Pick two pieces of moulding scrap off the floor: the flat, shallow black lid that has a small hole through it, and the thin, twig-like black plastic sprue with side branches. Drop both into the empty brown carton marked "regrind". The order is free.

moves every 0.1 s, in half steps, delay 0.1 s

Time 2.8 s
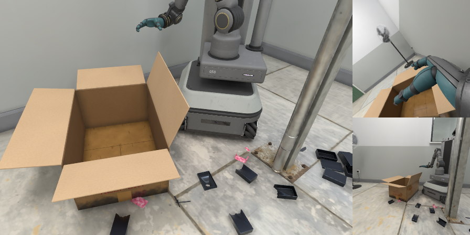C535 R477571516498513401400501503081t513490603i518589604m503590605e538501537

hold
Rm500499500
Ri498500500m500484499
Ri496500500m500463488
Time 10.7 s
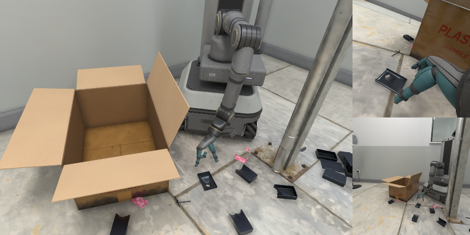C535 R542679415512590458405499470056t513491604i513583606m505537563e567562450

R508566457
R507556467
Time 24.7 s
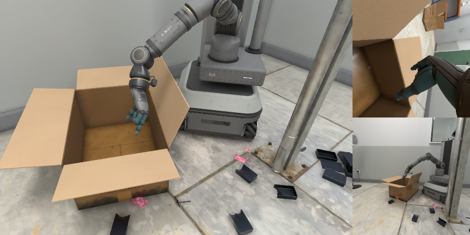C535 R477611396455587480545503411047t513498606i513579607m505537562e540528464

R593402428471510494500t500501497i500501497m500500501
R601410429469512492500t500502494i500498494
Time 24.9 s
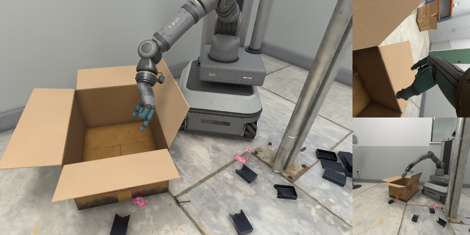C535 R483603391455586474543495410045t513500603i513580605m505537563e544523466

R610422430467512487500t500503494i500496494
R618436431470514486500t500504494i500496494
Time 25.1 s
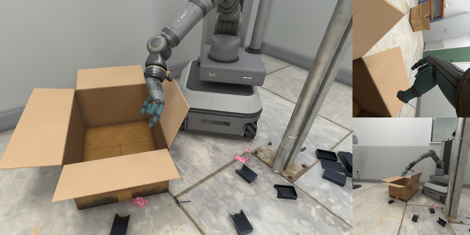C535 R491597385457584468540486409043t513502600i513577601m505537563e548519468

R628458435470514482500t500505493i500496494
R632480437475514478500t500502499i500499500m500500499e556486502
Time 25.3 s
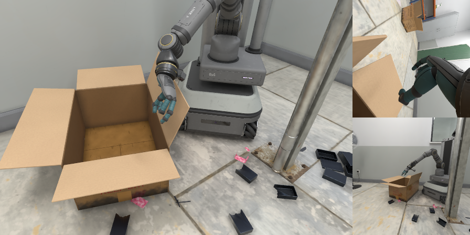C535 R498593381458584464537480409040t513504597i513575599m505537563e550517469

R633512441479514477500t500505499i501495500m500500498
R631538445483514477500t500503497i500496495m500500499
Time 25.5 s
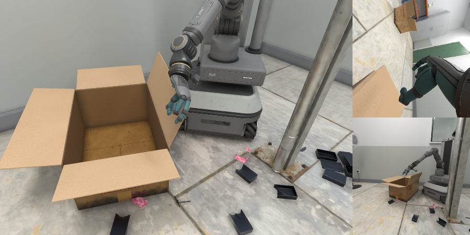C535 R509591376462583460532471410037t513506596i513574598m505537562e554515469

R620566450487514480500t500504495i500497494
R605586456490516483500i500499494m500500501
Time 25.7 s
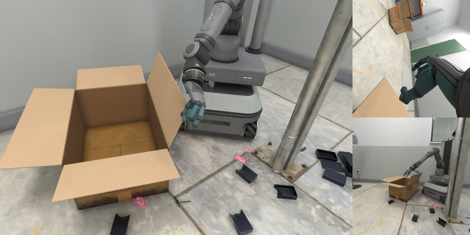C535 R519595372465584458527466410032t513509594i513569595m505537562e559516468

R584608461494520487500t500503498i500497498
R565624466497524490500t499500500i500499500
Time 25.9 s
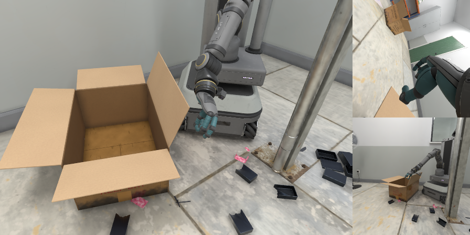C535 R529603367468584457520462410030t513510591i513569591m505537562e566522463

R542636473501526494500t500503499i500497499m500500499
R523646481505528497500i500496500m500500501
